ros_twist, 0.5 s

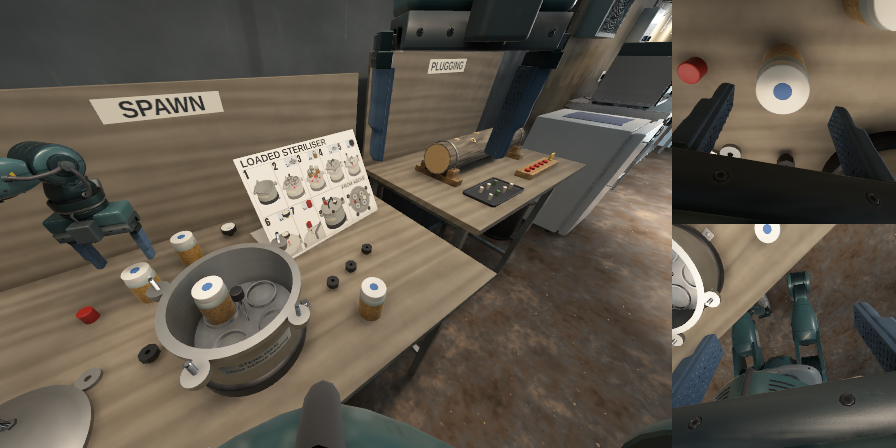R 333 -116 402, 0 0 -100, 0 -100 0, 110. L 474 427 129, 0 0 -100, 26 -97 0, 80. Base. Camera 116 -4 473, 80 -4 -61, -5 -100 0

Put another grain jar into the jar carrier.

right_twist: {linear: {x: 0.000, y: 0.000, z: 0.000}, angular: {x: 0.00, y: 0.00, z: 0.00}}
right_gripper: {position: 0.110}
left_twist: {linear: {x: -0.002, y: 0.001, z: -0.097}, angular: {x: 0.00, y: 0.00, z: 0.00}}
left_gripper: {position: 0.075}
cmd_vel: {linear: {x: 0.000, y: 0.000}, angular: {z: 0.000}}
